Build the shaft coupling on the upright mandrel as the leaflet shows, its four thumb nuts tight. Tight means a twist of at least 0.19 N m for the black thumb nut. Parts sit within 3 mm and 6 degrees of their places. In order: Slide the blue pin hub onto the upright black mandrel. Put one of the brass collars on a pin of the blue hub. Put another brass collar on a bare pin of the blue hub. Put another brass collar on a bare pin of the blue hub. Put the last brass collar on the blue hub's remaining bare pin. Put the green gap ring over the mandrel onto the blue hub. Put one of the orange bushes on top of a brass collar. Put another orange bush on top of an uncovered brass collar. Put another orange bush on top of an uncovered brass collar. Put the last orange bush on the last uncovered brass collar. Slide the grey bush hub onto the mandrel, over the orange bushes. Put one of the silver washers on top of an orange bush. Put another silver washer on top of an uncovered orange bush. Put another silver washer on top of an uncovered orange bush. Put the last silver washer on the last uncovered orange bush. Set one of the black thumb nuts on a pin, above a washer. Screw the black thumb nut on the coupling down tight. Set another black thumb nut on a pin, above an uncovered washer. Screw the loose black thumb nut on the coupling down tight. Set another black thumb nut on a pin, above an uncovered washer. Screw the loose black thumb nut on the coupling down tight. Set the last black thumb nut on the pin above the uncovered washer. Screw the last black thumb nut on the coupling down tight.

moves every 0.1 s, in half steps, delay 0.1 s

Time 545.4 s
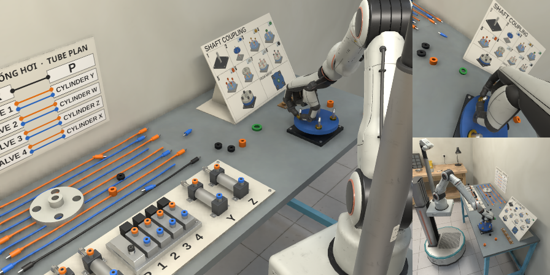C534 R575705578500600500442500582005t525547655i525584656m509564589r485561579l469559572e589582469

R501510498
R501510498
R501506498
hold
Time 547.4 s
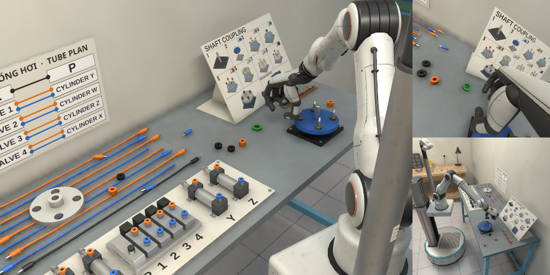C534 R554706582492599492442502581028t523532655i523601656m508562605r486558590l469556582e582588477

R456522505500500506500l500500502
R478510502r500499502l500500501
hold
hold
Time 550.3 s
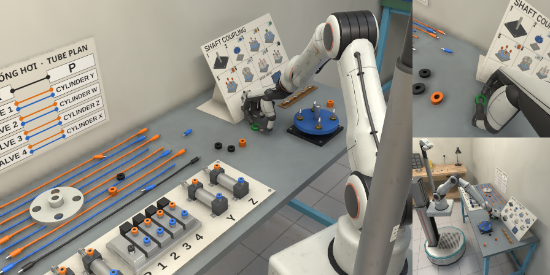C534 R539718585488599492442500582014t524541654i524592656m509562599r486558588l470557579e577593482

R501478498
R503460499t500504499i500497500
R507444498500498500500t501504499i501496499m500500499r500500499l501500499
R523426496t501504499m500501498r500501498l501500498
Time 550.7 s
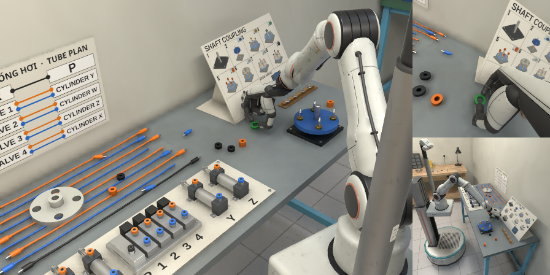C534 R539713584488599492442500582013t524542654i524592656m509562599r486558588l469557579e577592481

R543420493500496500500t501505498i501494498m500501497r500501497
R569434487500494500500t501506498m500501497r499501497l500501498
R587454485498494499500t501507498i501493498m500500497l500501498
R597466485498496499500i501492497r499501498
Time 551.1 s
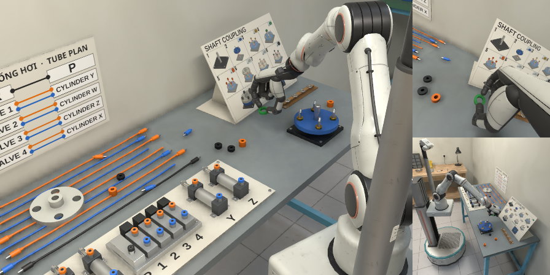C534 R548698583489599493440499580013t525543654i525592657m509563596r486559585l470557577e581585474

R600468484498496499500t501508497m500500498r500501498l500500498
R598468483498494499500t501510496i501491496m500500498r500501498
R597468485498494499500
R595474486498496499500t501511496i502490496m500501498r500501498l501501499
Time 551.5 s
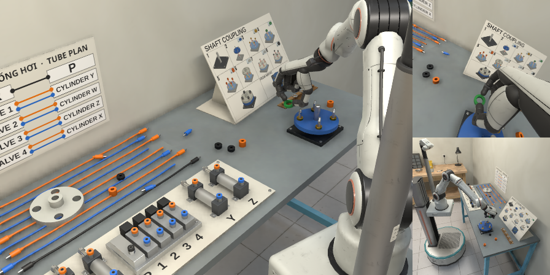C534 R569691580489599492437499578013t525543655i524591657m509563593r486560583l469558575e589583470

R588482486498496499500
R564500489i502489495m500501498r500501497l500501498
R534518494
R512516496
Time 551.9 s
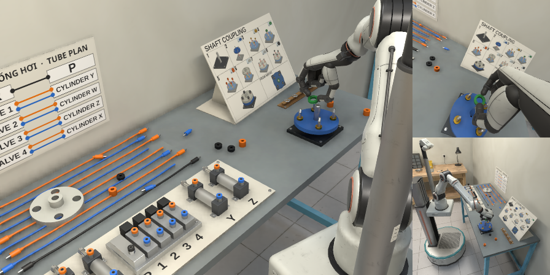C534 R587687577489599492435499576014t524543655i525591657m509564591r486560581l469559574e596583469

hold
hold
R499498497
hold
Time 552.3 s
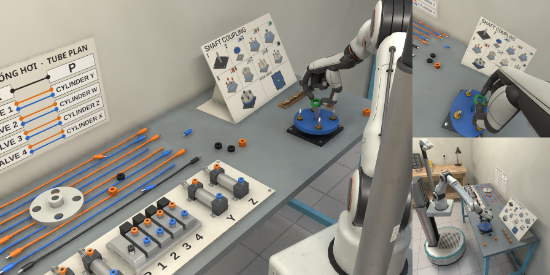C534 R589690577490599491435500576014t524543655i524591657m509564590r486561580l469559572e596584470

hold
R503500499
R505502498
R508504496
R506506496
R503508497
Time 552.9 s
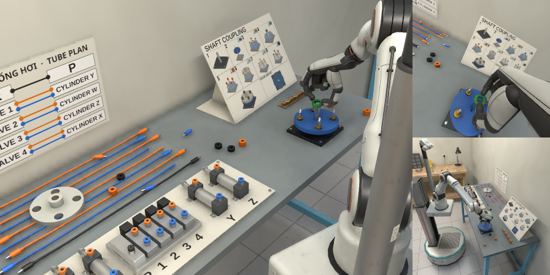C534 R590691577490599491435500576014t524543655i524591657m509564590r486561580l469559572e597584470

R501510498t501508497i501492497m500500499
R499510497t501505498i501495498r499501499
R499514497t501506498
R499498497
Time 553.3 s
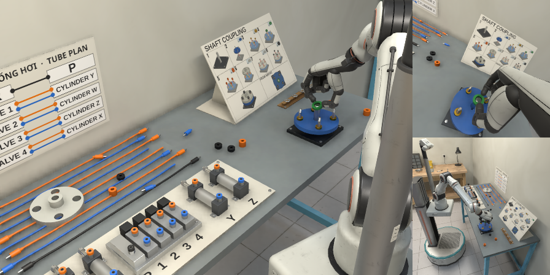C534 R590692577489599491435500576014t524542655i525591656m509564589r485561579l468559572e597585471

Ri501495498
hold
hold
hold
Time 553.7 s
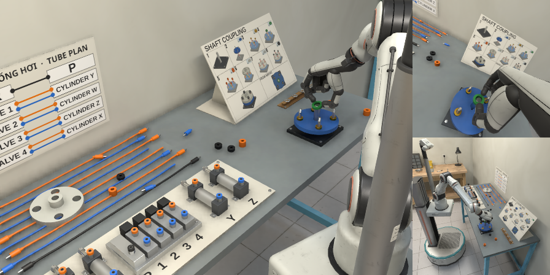C534 R590692577490599491435500576014t525543655i525591657m509564589r485561579l468559572e597584471

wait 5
R501500498
R502504501
R503508499
R501512498t501507497i501494498
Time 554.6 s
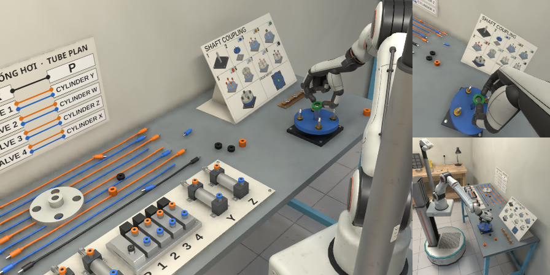C534 R590693577489599491435500576014t525542655i525591656m509564589r485561579l468559572e597585471

R499516497t501508497i501493498
R499498497t501510497i501492498
Rt501511496i501492498
hold
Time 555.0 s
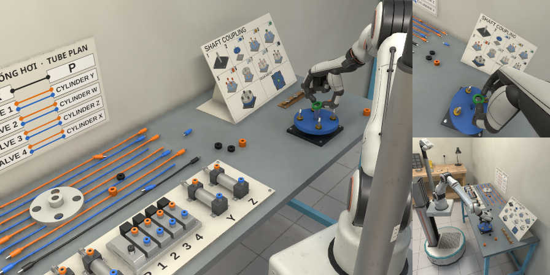C534 R591693577490599491435500576013t525543655i524591657m509564589r485561579l468559572e597585471

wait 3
Rt502511496i502490496
hold
hold
R500500496
R501502496
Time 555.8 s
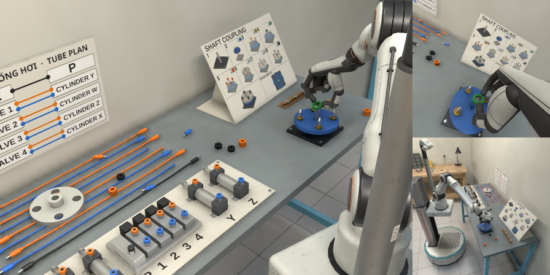C534 R591693577490599491435500576013t525543654i525591657m509564589r485561579l468559572e597585471

R503506497
R503510497
R501514496
R501498498
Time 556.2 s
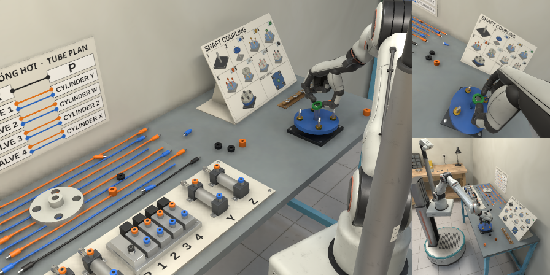C534 R591693577489599491435500576013t526543654i525591657m509564589r485561579l468559572e598585472

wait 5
R500500496
hold
hold
R501500496
R503502497
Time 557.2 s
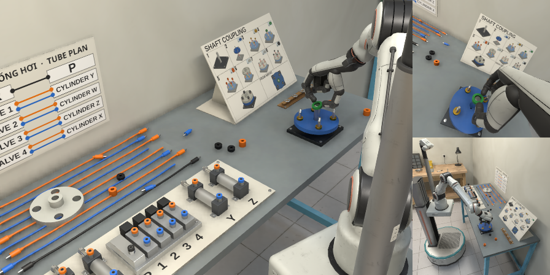C534 R591693577490599491435500576013t526544654i525591657m509564589r485561579l468559572e598585471

R503506497
R503510497
R500512496
R498512495
